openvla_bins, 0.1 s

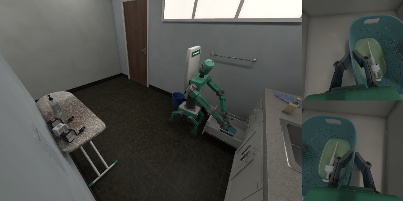R 1139 476 1632, 57 80 19, -63 58 -52, 3. L 1235 411 1728, 38 92 0, -63 26 -73, 3. Base. Camera 1560, 2 -82 -57

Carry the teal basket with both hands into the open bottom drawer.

128 127 127 127 128 127 71 128 127 128 127 130 127 71 128 128 128
